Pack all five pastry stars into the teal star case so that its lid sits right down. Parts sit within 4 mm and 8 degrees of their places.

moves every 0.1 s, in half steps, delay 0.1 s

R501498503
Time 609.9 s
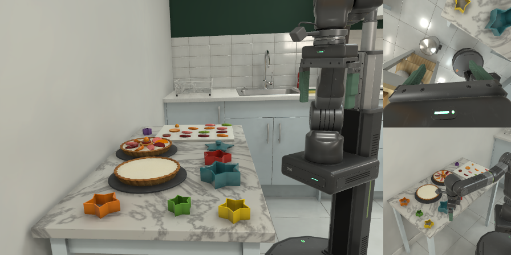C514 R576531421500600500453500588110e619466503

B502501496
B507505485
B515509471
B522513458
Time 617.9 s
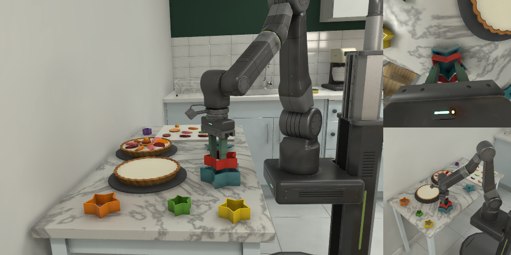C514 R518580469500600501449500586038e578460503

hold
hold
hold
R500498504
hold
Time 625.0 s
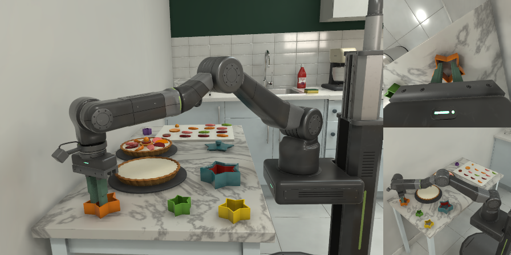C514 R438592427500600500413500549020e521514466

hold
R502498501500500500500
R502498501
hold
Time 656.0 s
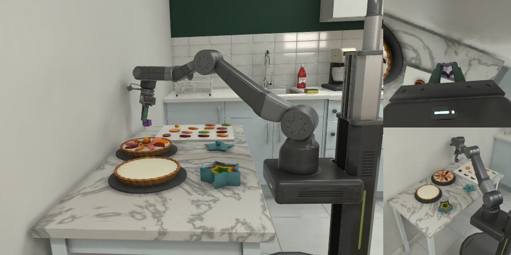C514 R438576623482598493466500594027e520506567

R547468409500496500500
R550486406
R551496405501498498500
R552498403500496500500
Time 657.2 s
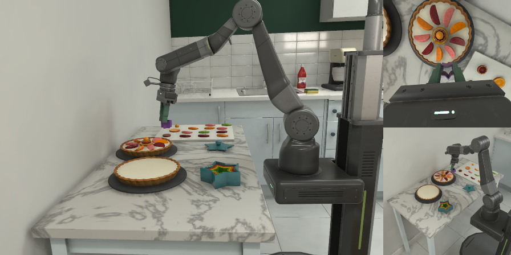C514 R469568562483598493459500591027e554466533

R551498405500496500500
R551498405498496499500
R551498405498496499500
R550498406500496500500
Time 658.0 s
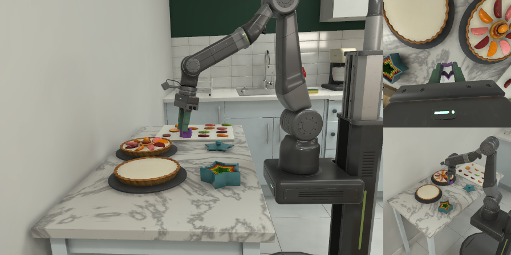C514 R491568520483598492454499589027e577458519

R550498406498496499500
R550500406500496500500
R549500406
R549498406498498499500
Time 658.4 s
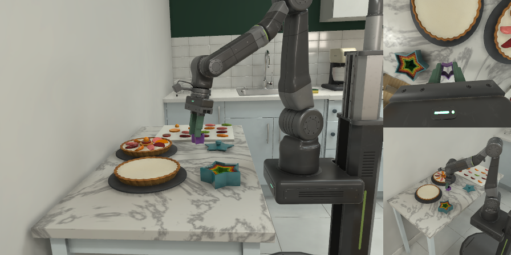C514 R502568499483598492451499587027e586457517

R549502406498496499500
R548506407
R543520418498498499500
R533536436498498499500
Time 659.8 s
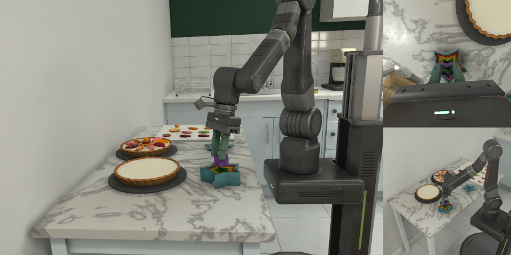C514 R518577468484598490449500586027e586457509

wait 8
R502500501
hold
hold
hold
R499506502
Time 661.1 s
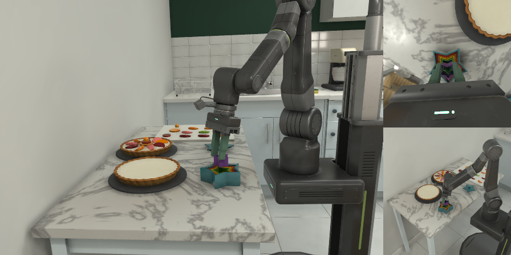C514 R518577469484598490449500586027e586457509

R500514500
R502518501
R502518501
R501520503
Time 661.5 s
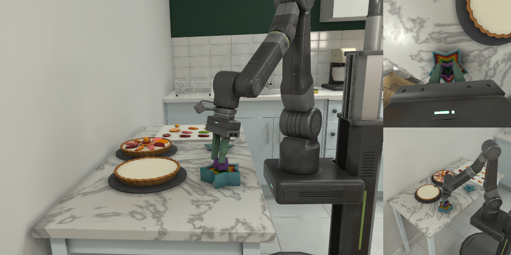C514 R518580469484598490449500586027e584458508

R499524502
R499524502
R500520500
R502514501
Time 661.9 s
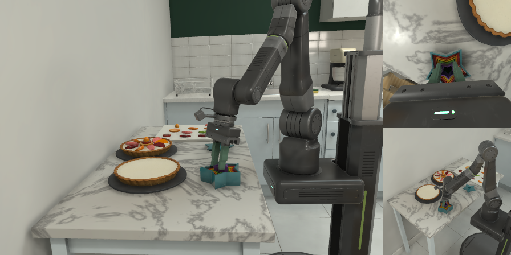C514 R517586469484598490449500586027e581459505

R502510501500502500510
R501504503500502500506
hold
hold
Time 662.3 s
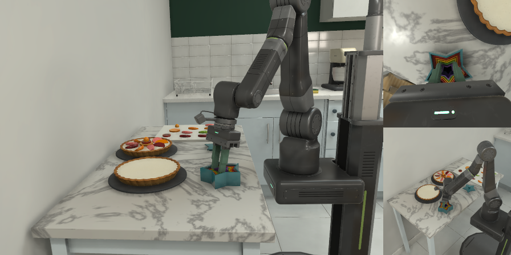C514 R518588469484598491450500586027e579459503

hold
hold
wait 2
R500480500
R499462506
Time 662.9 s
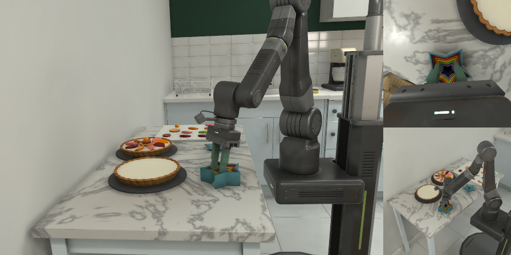C514 R518587469484598491450500586033e579459503

R501458538501502498500
R501464572501506498505
R502476595500510496500
R503490602502514495500
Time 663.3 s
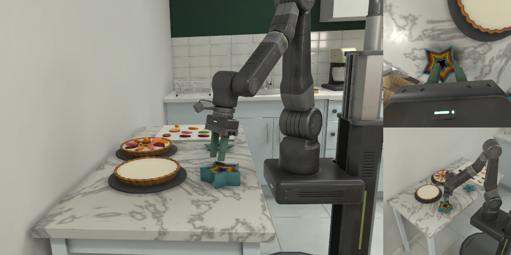C514 R517579477484598491451500587033e586457511

R504498605503516493500
R506500605503516493500
R506500605503518493500
R506500605503518493500
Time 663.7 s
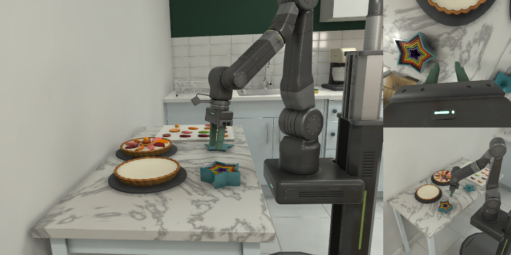C514 R518578499488599493461502592038e591456518

R506500605505518494500
R506502605505518494500
R506502605503518493500
R504500605503518493500
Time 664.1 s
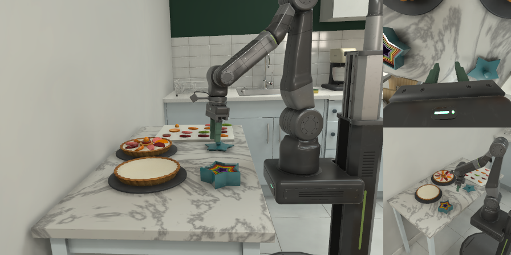C514 R520578522493600497474501597038e591456521

R507500604503516493500
R512504602505514494500
R519510590504512495500
R527516573504510495500
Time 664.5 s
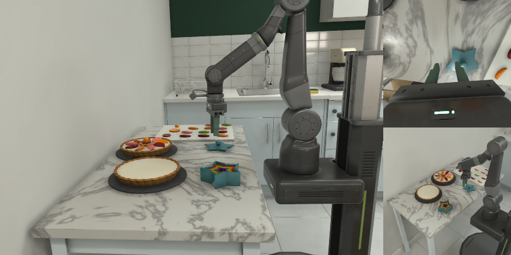C514 R521578545498600498486501599038e586456523

R523520547
R512520523501502498500
R505514509
hold
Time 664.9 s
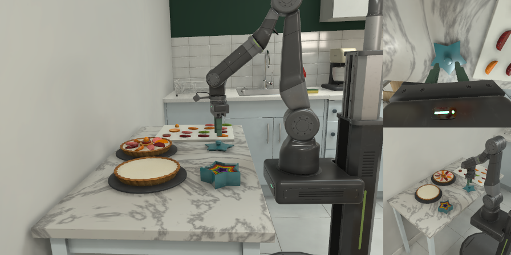C514 R526582556500600499491501600038e583457526

R500500500502500501500
hold
hold
hold
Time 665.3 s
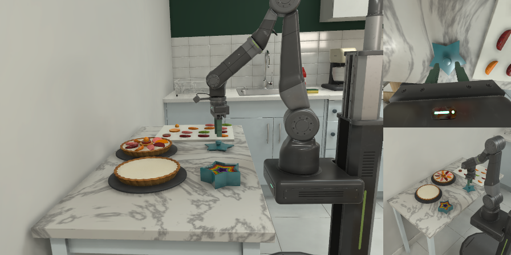C514 R526583557500600500491500600038e582457526

hold
R501500498
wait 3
R500516500
R502532501500502500500
R502538501
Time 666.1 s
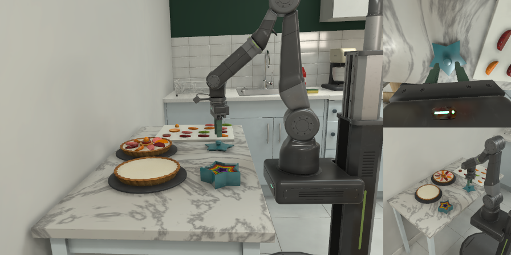C514 R526585556500600500491500600038e579458527

R501536498
R501526498
R500514500
hold
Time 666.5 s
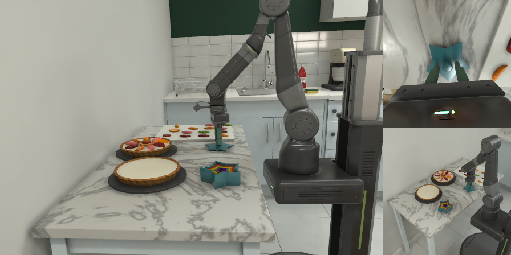C514 R526592556500600500492500600038e573459528

hold
R503498499500500500481
hold
hold
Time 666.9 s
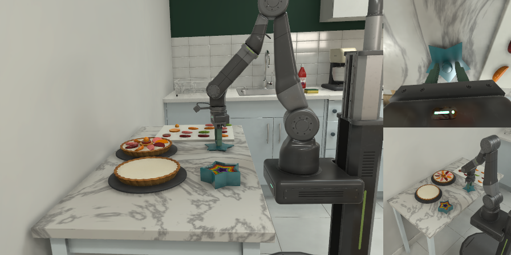C514 R526592557500600500492500600038e573459528

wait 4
R500500500500500500493
hold
hold
R500480500
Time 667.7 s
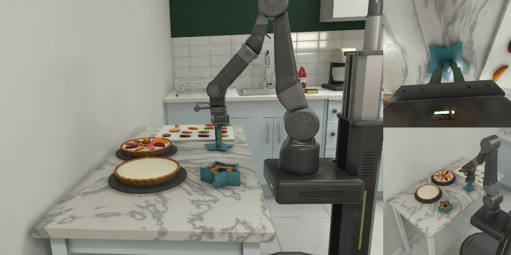C514 R526592557500600500492500600025e573459528

R500456496
R493434482500498500500
R484422462500494500500
R476436437500490500500
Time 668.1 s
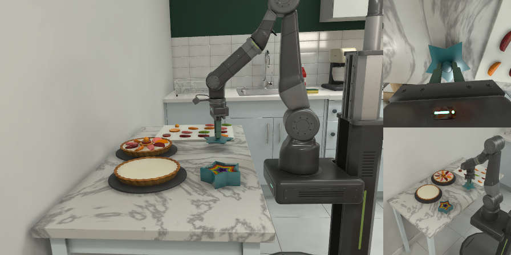C514 R525582554500600500491500600025e581457526

R473462414500486500500
R481484400500484500500
R490494395499482502500
R499498394497482501500
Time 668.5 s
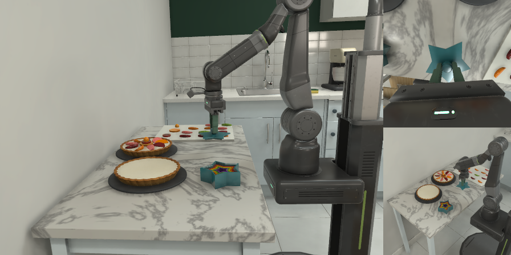C514 R520574534500600501480499598025e589456522

R501500393498482499500
R502500392498482499500
R502500392498482499500
R501502393498482499500
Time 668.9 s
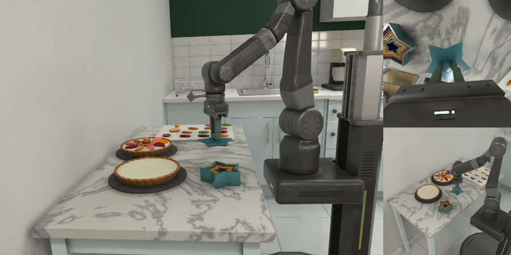C514 R520574511500600501467499594025e590456519

R501502393498482499500
R501500393497482501500
R503500394497484501500
R505504404500488500500
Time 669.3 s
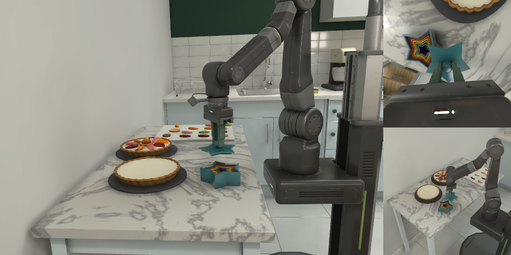C514 R520574487500600500454500589025e587457514

R504508417500490500500
R504514443
R501516468498498499500
R501510487
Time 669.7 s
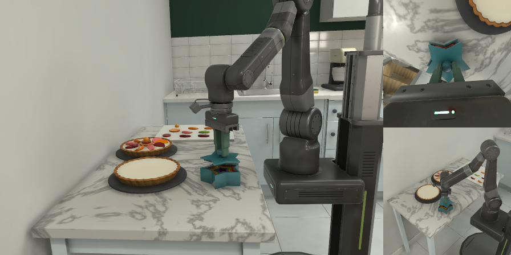C514 R521577471500600501449500586025e582458506

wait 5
R501498503
hold
hold
hold
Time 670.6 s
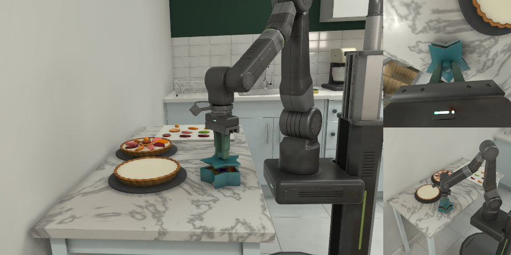C514 R521577471500600500449500586025e582458506

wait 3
R499508502
R499516502
R501518503
R501516503
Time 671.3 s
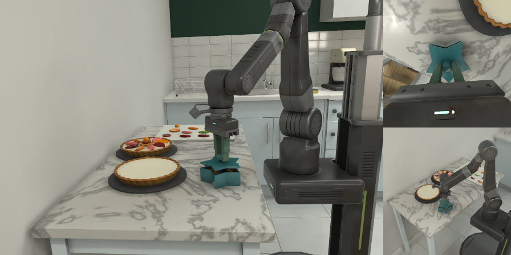C514 R521580471500600500449500586025e580459505

R502516501
R502514501500500500511
hold
hold
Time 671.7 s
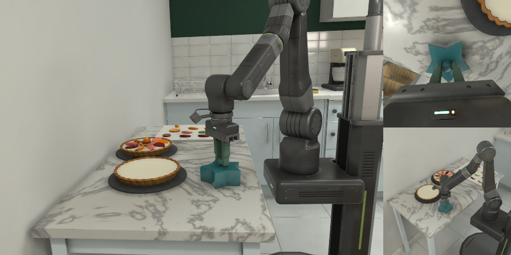C514 R521583471500600500449500586028e579459503

R500502500
hold
hold
hold
R501482503500500500540
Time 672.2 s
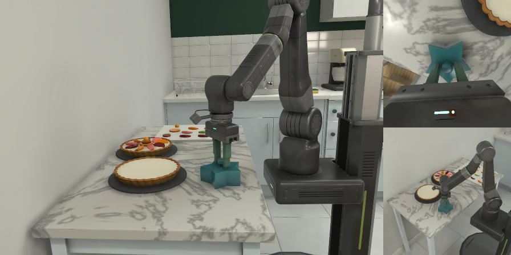C514 R521584471500600500449500586036e578460502

R501462503500500500540
R499438502499500502540
R500420500500500500540
R502416501500500500540
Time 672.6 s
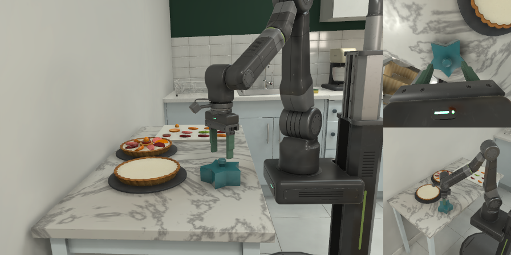C514 R521573471500600500449500586076e583458507

R501428503
R501450503
R500470500
R500486500
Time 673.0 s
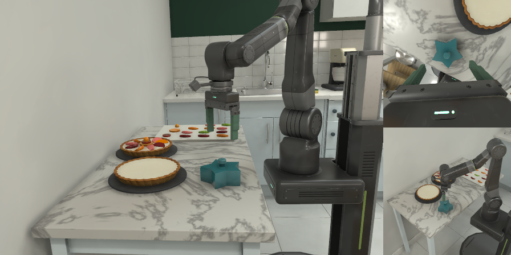C514 R521560471500600500449500586110e590456514

hold
hold
hold
hold
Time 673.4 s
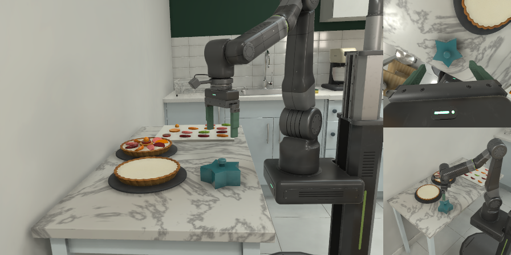C514 R521559471500600500449500586110e590456514

hold
hold
hold
hold
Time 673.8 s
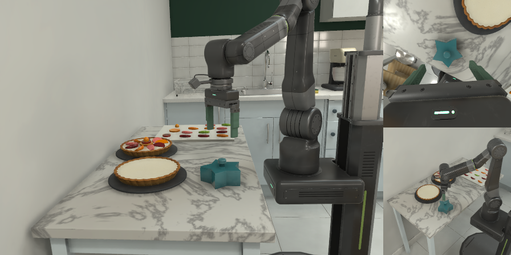C514 R521559471500600500449500586110e590456514

done
